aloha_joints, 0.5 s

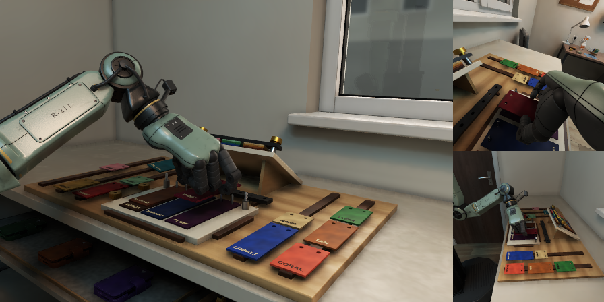R joints 24 0 120 -35 -94 81, 462 -295 66, 36 -12 -93, -31 -95 0, 29, tips 22 23 130, 22 89 130, 8 53 78, -13 51 69. Torso joints 622. Camera -167 -533 277, 93 31 -20, 32 -95 3
[0.425, 0.004, 2.103, -0.602, -1.636, 1.405, 0.25, 0.022, 0.023, 0.130, 0.022, 0.089, 0.130, 0.008, 0.053, 0.078, -0.013, 0.051, 0.069, 0.622]

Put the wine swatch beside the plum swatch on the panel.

[0.427, -0.012, 2.083, -0.603, -1.602, 1.413, 0.12, 0.022, 0.027, 0.129, 0.023, 0.086, 0.129, 0.008, 0.053, 0.078, -0.013, 0.051, 0.069, 0.622]
